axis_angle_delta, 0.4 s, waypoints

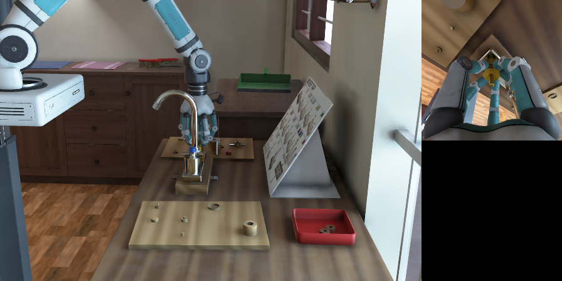R 515 212 894, 0 0 -100, -11 -99 0, 30, tips 0 -24 146, 20 -10 146, 20 11 145, -6 22 146, -24 4 146. Base. Camera 678 -1242 1352, -8 95 -30, 100 8 0

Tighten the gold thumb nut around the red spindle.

position: 0.0 0.0 2.1; rotation: 0.00 -0.02 1.00 6.2; gripper: 5.4; thumb: 0.0 -1.2 0.0; index: 1.5 -0.2 0.0; middle: 0.4 1.7 0.0; ring: -1.4 0.7 0.0; little: -1.2 -1.2 0.0
base: 0.0 0.0 0.0
